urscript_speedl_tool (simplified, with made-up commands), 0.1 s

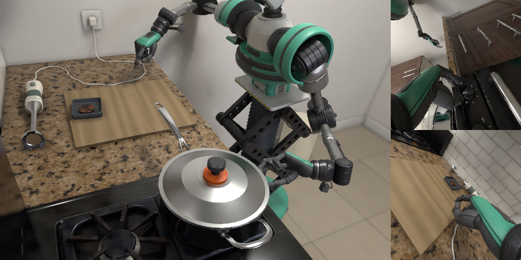R -173 520 1198, -14 98 -16, -64 -21 -74, 0, tips 33 78 95, 29 109 122, 5 40 64, -10 37 59, -22 37 54. L 262 649 693, -86 29 -41, 46 15 -87, 30, tips 15 -25 124, 23 -69 126, 6 -69 125, -10 -40 66, -22 -39 60. Base. Camera 1521, 4 57 82, 100 -7 0

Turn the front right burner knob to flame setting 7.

right: speedl(in_tool([0.000, 0.000, 0.000, 0.00, 0.00, 0.00]), a=5)
right: rq_move(255)
right: set_thumb([0.000, 0.000, 0.000])
right: set_index([0.000, 0.000, 0.000])
right: set_middle([0.000, 0.000, 0.000])
right: set_ring([0.000, 0.000, 0.000])
right: set_little([0.000, 0.000, 0.000])
left: speedl(in_tool([-0.005, 0.001, 0.052, 0.00, 0.00, 0.00]), a=5)
left: rq_move(176)
left: set_thumb([0.000, 0.000, 0.000])
left: set_index([0.000, 0.000, 0.000])
left: set_middle([0.000, 0.000, 0.000])
left: set_ring([0.000, 0.000, 0.000])
left: set_little([0.000, 0.000, 0.000])
set_base([0.000, 0.000, 0.00])
